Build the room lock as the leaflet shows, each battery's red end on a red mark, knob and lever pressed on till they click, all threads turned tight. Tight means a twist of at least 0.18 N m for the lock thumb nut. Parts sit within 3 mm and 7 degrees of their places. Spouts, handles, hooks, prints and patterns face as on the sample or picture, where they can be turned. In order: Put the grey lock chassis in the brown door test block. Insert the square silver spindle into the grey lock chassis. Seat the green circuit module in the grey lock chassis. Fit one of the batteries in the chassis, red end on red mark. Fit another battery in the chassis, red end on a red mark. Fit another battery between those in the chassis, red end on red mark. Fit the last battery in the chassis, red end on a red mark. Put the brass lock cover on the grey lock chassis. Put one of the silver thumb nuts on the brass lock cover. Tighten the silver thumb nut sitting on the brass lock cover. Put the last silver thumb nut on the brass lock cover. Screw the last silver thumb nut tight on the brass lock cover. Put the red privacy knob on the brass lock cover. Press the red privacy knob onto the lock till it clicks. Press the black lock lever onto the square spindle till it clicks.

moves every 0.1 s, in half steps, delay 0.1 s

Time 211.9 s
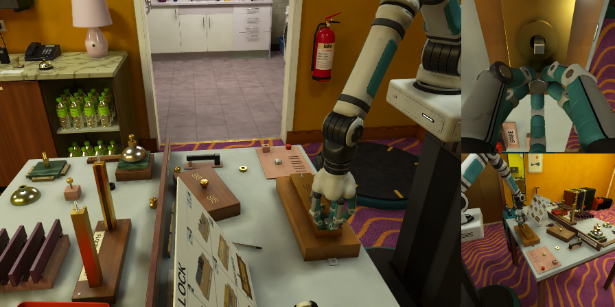C528 R560647435500600500566500425021t500482647i518495648m511515648r489515648l482494648e608504478

R501498502500578500500t500526482i464511471m479471471r523469470l536511471
R501498502500594500500i464511471m478472472
R502496504500602500500m478474473
R502496504500604500500i465511472r521471472l535509472
R501496502500604500500m477474473r520470472
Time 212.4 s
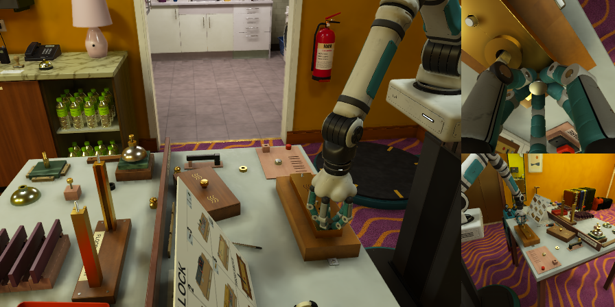C528 R560647435500600500492500400017t500484646i516495646m511512646r491513646l484496646e608505478

R501496502500602500500
R501496502500602500500
R501496502500604500500
R502496504500604500500
R502496504500604500500
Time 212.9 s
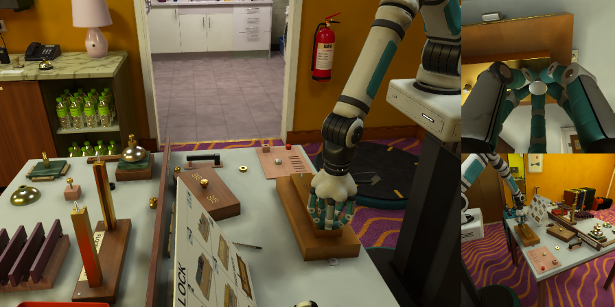C528 R560647435500600500409500458017t500483646i516495646m511512646r491513646l484495646e608505478

R501496502500604500500i466512472m476475472
R501496502500604500500
R501496502500604500500
R501496502500604500500
R501496502500604500500
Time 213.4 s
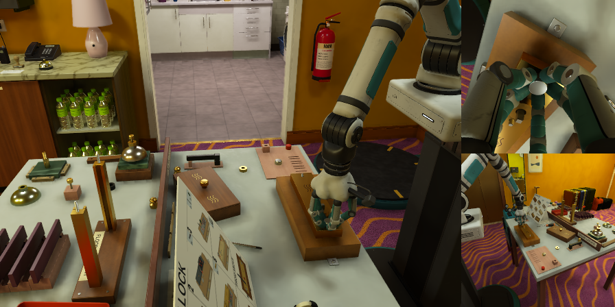C528 R560647435500600500409500542017t500483646i516495646m511512646r491513646l484494646e608505478

R501496502500604500500
R501496502498604501500
R501496502498604501500m475476473r519469472
R501496502500596500500
R501496502500576500500i467514473m473477472r517468472l535508473
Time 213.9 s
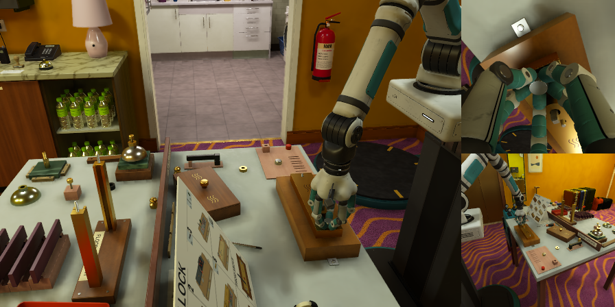C528 R561647435501600500489500599017t500483646i515492646m513511646r493514646l484496646e608505478

R501496502500552500500i467516473r516467472l535505473
R501496502500526500500i468517473m471478472r514466472l536503473
Rt501525482i469518473m469479472r513465472l536501473
Ri469519474m469480472l537500473
hold
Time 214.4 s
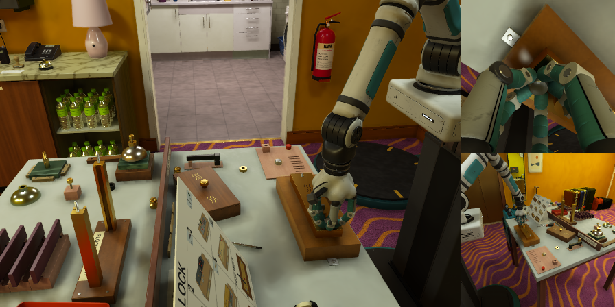C528 R561647434501600500512500599018t500483646i514492646m514510646r494515646l484498646e608505478

Rt501525483i470520474m468481472r512464472l537499472
hold
R502496504500514500500t501525482i471521473m467481471r511464471l537498471
R502496504500526500500t501525482r511463471l537498471
R502496504500522500500t501525482i471521474l537498472
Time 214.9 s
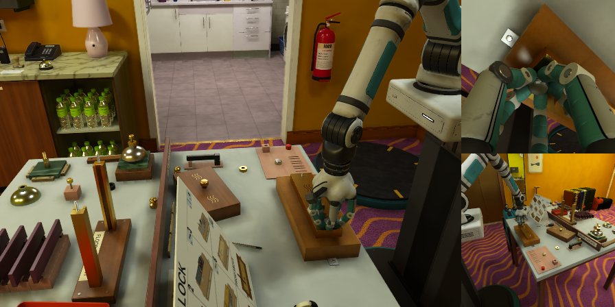C528 R560647434501600500517500598017t500483646i515493646m513511646r493515646l484496646e608505478

Rt501525482m467481471r511464471
Rt501525482i471521474r511464471
Rt501525483i471521474m467481471
Rt502525483i471521474l537499472
Rt502525483
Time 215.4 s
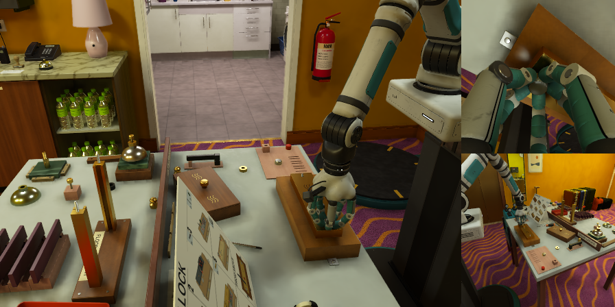C528 R560647435501600500523500597017t500483646i515494646m511512646r491513646l485494646e608505478

R501494502t502525483
Rt502525483
Rt502525483m468480471r512464471
Rt502525483
Rt502525483
Rt502525483i471521475
Rt501515492i482513488m484484486r507478486l522503487
Rt500501499i498501499m499498499r501498499l502500499
Rt500499500i501500500m501499500r500501500l500499500
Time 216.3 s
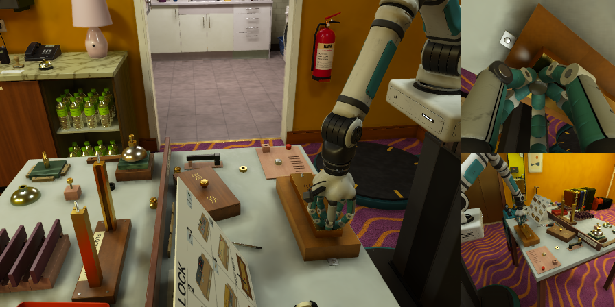C528 R560647435501600500522500597018t500483646i515494646m509514646r491513646l484494646e608505478

Rm500500499l500499500
Rt500500499i500501499m499501499r499499499
Rt500500499i500501499m499501499r499499499l500499499
Rt500496499i503500499m501503499r497502499l497497499
Rt500494500i507499499m502505500r495504499l495496499
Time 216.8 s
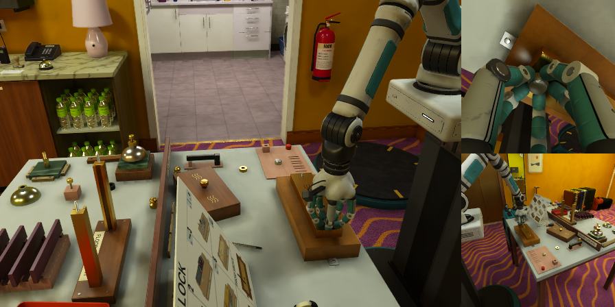C528 R560647435501600500524500597024t500479646i518493646m512516646r489517647l481494647e608505478

R504496503i506499500r495505499l495497499
Rt500499501i504500501m501502501r498503500l497500500
R504490503i501500501r500501501
R501474502
R500458509500498500500i499500500r501499500l501500500
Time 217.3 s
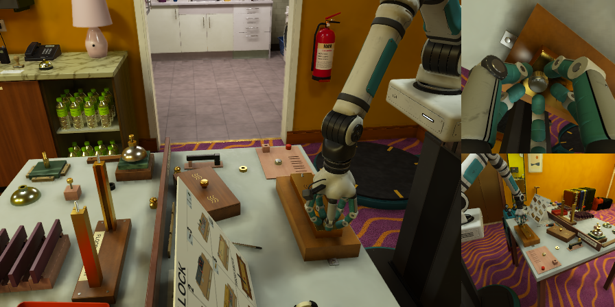C528 R560644435501600500524500597033t500476647i524492647m514520647r485521647l476492646e609503479

R499448521500492500500
R494448543498480501500r500499500
R488458574500464500500
R484472598500452500500
R483482605500446500500
